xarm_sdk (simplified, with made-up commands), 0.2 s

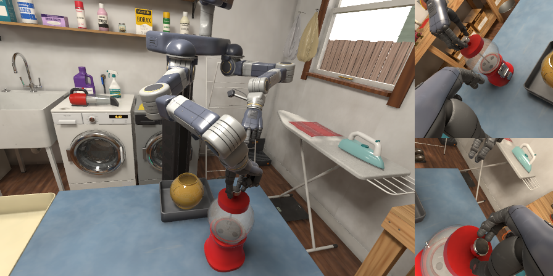R 532 -443 1090, 0 0 -100, 12 99 0, 36, tips 15 21 125, 23 72 126, 6 72 125, -10 40 66, -22 39 60. L 430 -201 1110, 0 0 -100, -38 93 0, 96, tips 15 13 123, 24 -106 124, 6 -106 125, -10 -40 66, -21 -39 60. Base. Camera 715 -890 1468, -50 75 -43, 81 58 9
right.set_servo_cartesian([532.4, -443.3, 1089.5, 179.8, -0.2, 173.0])
right.set_gripper_position(318)
right.move_thumb(14.7, 21.3, 124.5)
right.move_index(23.5, 72.2, 125.7)
right.move_middle(5.9, 72.3, 125.1)
right.move_ring(-10.0, 40.1, 65.7)
right.move_little(-21.5, 38.8, 59.9)
left.set_servo_cartesian([429.8, -200.7, 1110.2, 179.9, -0.3, -157.9])
left.set_gripper_position(850)
left.move_thumb(15.3, 12.5, 122.6)
left.move_index(23.7, -105.6, 123.9)
left.move_middle(6.0, -106.4, 125.2)
left.move_ring(-9.8, -40.4, 65.8)
left.move_little(-21.0, -39.1, 59.7)
base.move(0.0, 0.0, 0.0)

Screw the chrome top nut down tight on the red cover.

right.set_servo_cartesian([532.9, -443.5, 1089.5, 179.8, -0.2, 174.0])
right.set_gripper_position(244)
right.move_thumb(14.7, 27.3, 124.5)
right.move_index(23.5, 66.2, 125.7)
right.move_middle(5.9, 67.3, 125.1)
right.move_ring(-10.0, 40.1, 65.4)
right.move_little(-21.3, 38.8, 59.9)
left.set_servo_cartesian([430.1, -200.6, 1110.2, 179.9, -0.3, -157.8])
left.move_thumb(15.3, 12.8, 122.8)
left.move_middle(5.9, -107.0, 125.1)
left.move_ring(-9.9, -40.3, 65.7)
left.move_little(-21.6, -39.2, 59.1)
